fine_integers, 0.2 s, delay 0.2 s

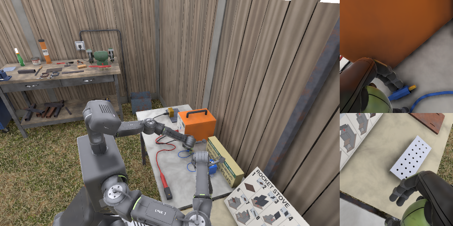R 451 -264 191, 17 36 -92, -21 -90 -39, 27, tips 14 25 124, 24 68 126, 6 67 125, -10 40 66, -22 39 59. L 640 136 19, 9 -3 -100, -37 -93 -1, 33, tips 15 -21 125, 23 -69 126, 6 -70 126, -10 -40 66, -21 -39 59. Base. Camera 15 -667 1047, 40 73 -56, 89 -46 3
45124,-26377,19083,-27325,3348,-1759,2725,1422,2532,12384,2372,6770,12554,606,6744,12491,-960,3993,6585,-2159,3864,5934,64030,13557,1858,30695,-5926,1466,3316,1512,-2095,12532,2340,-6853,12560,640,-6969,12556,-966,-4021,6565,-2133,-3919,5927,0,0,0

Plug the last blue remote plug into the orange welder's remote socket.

45154,-26336,19071,-27324,3347,-1745,2714,1372,2505,12381,2312,6789,12551,532,6759,12495,-964,3993,6569,-2133,3876,5900,64044,13657,1714,30733,-5920,1467,1277,1561,-3187,12297,2338,-6248,12408,643,-6420,12404,-967,-4020,6470,-2122,-3921,5831,2,7,6
